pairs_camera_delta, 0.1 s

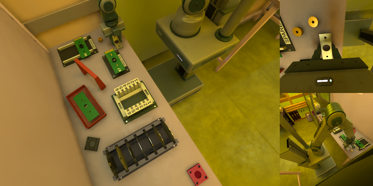R -130 -290 742, 3 37 93, 88 -46 15, 35. Base. Camera 1440, -4 -37 -93

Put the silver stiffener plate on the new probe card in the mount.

position x=+0 y=-9 z=-27 grip=-10 | base forward=+0 left=+0 turn_left=+0.0
